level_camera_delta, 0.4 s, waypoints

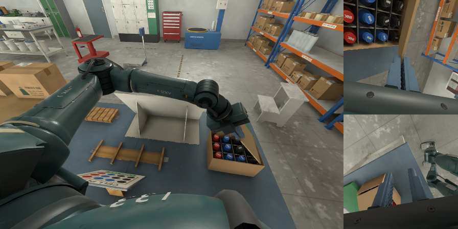R 440 262 59, 0 100 0, -39 0 -92, 27. L 230 345 270, 67 74 -6, 73 -66 -18, 4. Base. Head 23 43. Camera 587, 0 68 73, 100 0 0

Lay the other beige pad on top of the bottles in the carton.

R500500500 L486518499492500487502 B500500500
